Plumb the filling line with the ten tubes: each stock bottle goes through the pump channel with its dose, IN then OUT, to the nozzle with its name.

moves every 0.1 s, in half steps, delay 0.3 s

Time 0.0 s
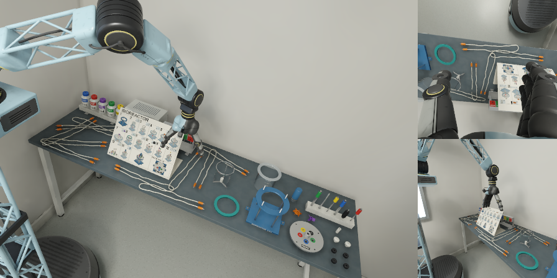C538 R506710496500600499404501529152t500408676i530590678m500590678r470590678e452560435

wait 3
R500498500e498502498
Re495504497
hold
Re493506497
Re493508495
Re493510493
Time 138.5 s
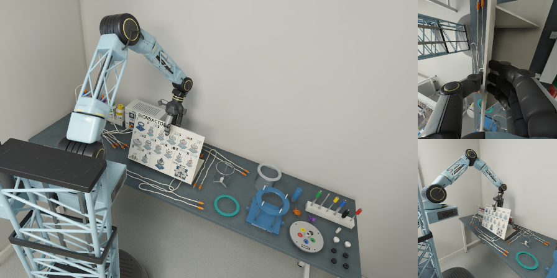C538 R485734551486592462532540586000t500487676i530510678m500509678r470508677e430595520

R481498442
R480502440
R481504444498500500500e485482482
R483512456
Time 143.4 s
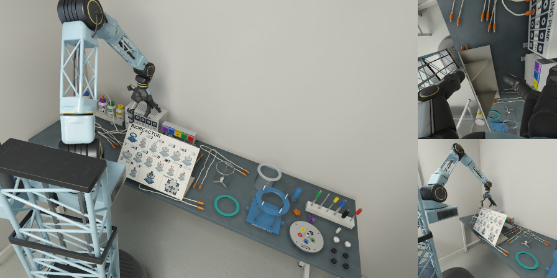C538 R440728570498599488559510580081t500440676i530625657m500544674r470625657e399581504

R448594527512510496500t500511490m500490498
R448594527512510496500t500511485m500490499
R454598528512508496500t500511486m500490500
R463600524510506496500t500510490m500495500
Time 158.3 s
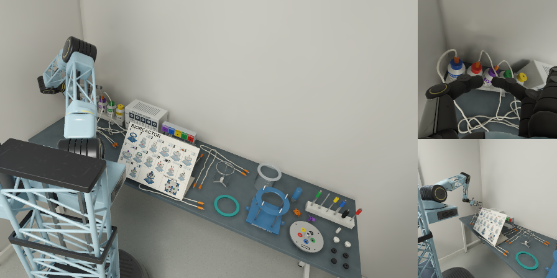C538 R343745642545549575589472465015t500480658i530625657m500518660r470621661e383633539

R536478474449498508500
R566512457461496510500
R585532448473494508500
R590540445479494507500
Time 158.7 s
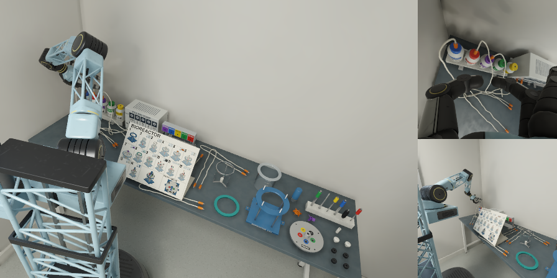C538 R343734639542578547591463479015t500480658i530625657m500518660r470621661e393629540

R588548445481496507500
R586546445483496509500
R588546445483496509500
R588546445483494507500
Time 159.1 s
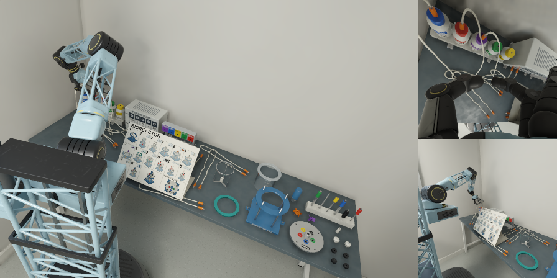C538 R359738627536590525593465493015t500480658i530625657m500518660r470621661e411625541

R588548445483494507500
R586546445483496509500
R586544445483496509500
R586546445483494509500
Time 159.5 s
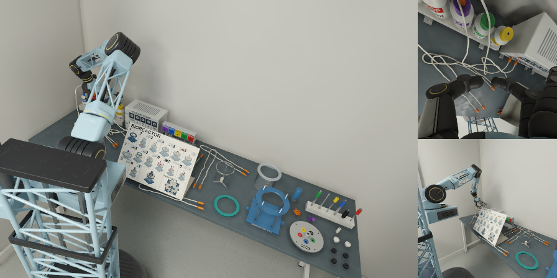C538 R377749615530594516595470501015t500480658i530625657m500518660r470621661e429623539

R586548445483494509500
R586546445483494509500
R586546445483494509500
R586546445485496508500
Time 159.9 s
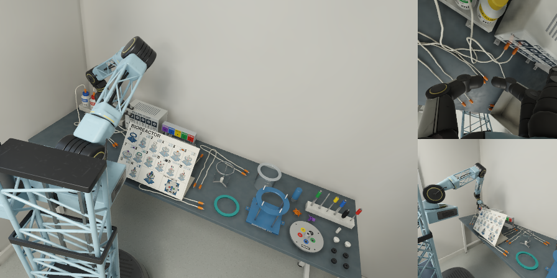C538 R395759603524597506597476508015t500480658i530625657m500518660r470621661e447624536

R586546445485496508500
R584546446485494508500
R575540453487494508500
R563536461489496506500
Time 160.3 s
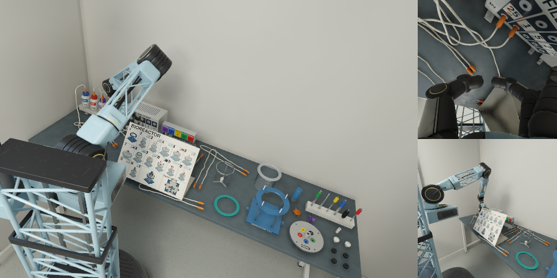C538 R414769591517598496598484515015t500480658i530625657m500518660r470621661e465628531

R548530470491498506500
R533524478494498503500
R518514489
R506504497498500500500
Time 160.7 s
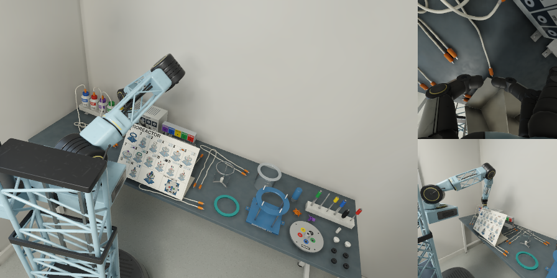C538 R430778581512598487598491520015t500480658i530625657m500518660r470621661e479633526

R500500500
hold
R500502500
R498516500
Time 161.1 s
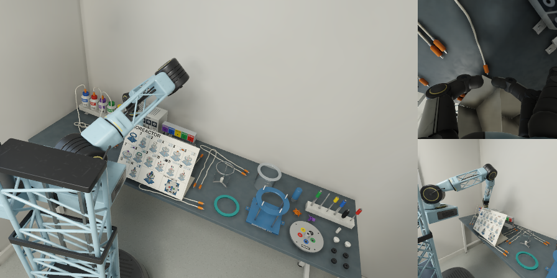C538 R434781578510598485598493521015t500480658i530625657m500518660r470621661e483636524

R500532500
R500546500
R500552498502500500500
R500548498
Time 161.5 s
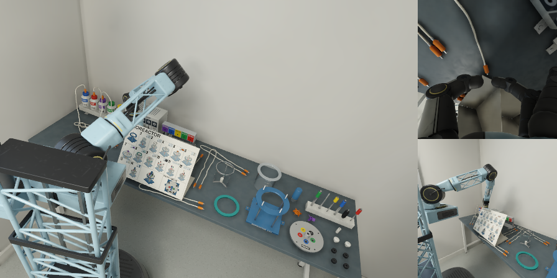C538 R434783578510598484598493521015t500480658i530625657m500518660r470621661e483637525

R500542500
R502532500
R500524500t500502500m500498500r500504496
R498516500t500505500m500495500
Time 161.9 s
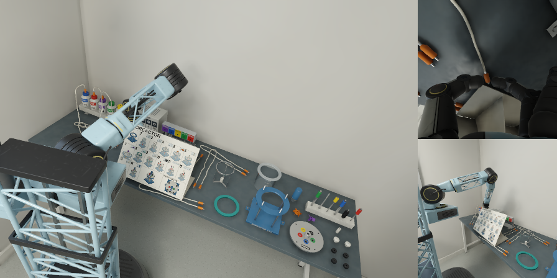C538 R434792578510598484598493521015t500480658i530625657m500518660r470621661e482644528

R500510500
R500504500t500504500m500495500
R500502500t500504500m500495500
Rm500495500
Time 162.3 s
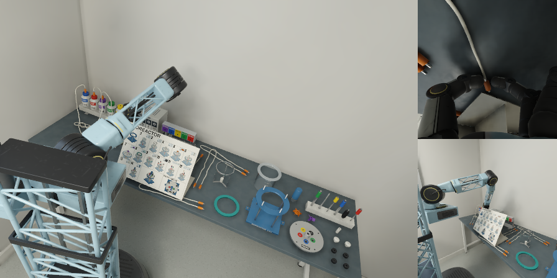C538 R434799578510598485598493521012t500482658i530625657m500516660r470620661e482648530

Rt500504500m500495500
Rt500499500m500499500
Rt500502498i500498502m500495497r500504497
Rt500503498i500495504m500494496r500501499
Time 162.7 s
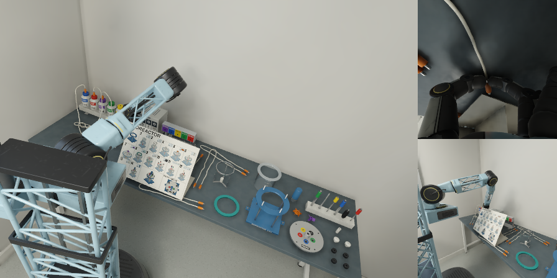C538 R434799578510598485598493521001t500486658i530625657m500511660r470620661e482648530

R500502498i500494505m500494497r500499500
Ri500495504r500497502
Ri500494505r500495504
R500500500i500494504r500495504
